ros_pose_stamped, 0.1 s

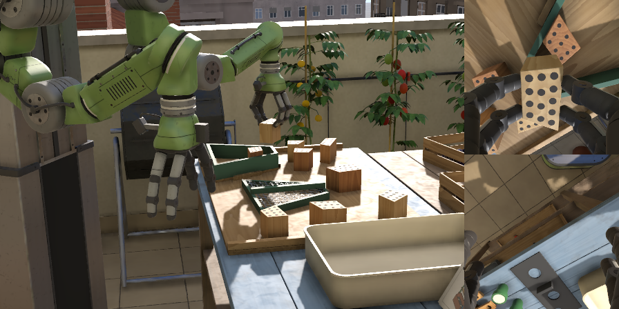R 397 -230 229, 0 0 -100, 0 100 0, 126, tips 18 -74 147, 18 74 147, -18 74 147, -18 -74 147. L 211 652 160, 0 0 -100, -99 13 0, 35, tips 18 25 146, 18 -26 146, -18 -26 146, -18 25 146. Base. Camera 950 -1197 613, -41 87 -27, 91 42 -3
right_pose: {position: {x: 0.3968, y: -0.2298, z: 0.2294}, orientation: {x: 0.000, y: -1.000, z: 0.001, w: 0.001}}
right_gripper: {position: 0.1261}
right_thumb: {thumb_x: 0.0184, thumb_y: -0.0738, thumb_z: 0.1467}
right_index: {index_x: 0.0184, index_y: 0.0736, index_z: 0.1467}
right_middle: {middle_x: -0.0184, middle_y: 0.0736, middle_z: 0.1467}
right_ring: {ring_x: -0.0184, ring_y: -0.0736, ring_z: 0.1467}
left_pose: {position: {x: 0.2110, y: 0.6522, z: 0.1600}, orientation: {x: 0.659, y: -0.752, z: 0.000, w: 0.001}}
left_gripper: {position: 0.0351}
left_thumb: {thumb_x: 0.0184, thumb_y: 0.0249, thumb_z: 0.1461}
left_index: {index_x: 0.0184, index_y: -0.0262, index_z: 0.1462}
left_middle: {middle_x: -0.0184, middle_y: -0.0259, middle_z: 0.1462}
left_ring: {ring_x: -0.0184, ring_y: 0.0252, ring_z: 0.1462}
base: {forward: 0.0000, left: 0.0000, turn_left: 0.000}

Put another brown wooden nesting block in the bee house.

right_pose: {position: {x: 0.3967, y: -0.2299, z: 0.2294}, orientation: {x: 0.000, y: -1.000, z: 0.000, w: 0.001}}
left_pose: {position: {x: 0.1754, y: 0.6557, z: 0.1610}, orientation: {x: 0.784, y: -0.620, z: 0.000, w: 0.005}}
left_gripper: {position: 0.0204}
left_thumb: {thumb_x: 0.0184, thumb_y: 0.0082, thumb_z: 0.1405}
left_index: {index_x: 0.0184, index_y: -0.0011, index_z: 0.1377}
left_middle: {middle_x: -0.0184, middle_y: -0.0008, middle_z: 0.1369}
left_ring: {ring_x: -0.0184, ring_y: 0.0010, ring_z: 0.1378}
base: {forward: -0.0001, left: -0.0001, turn_left: 0.000}
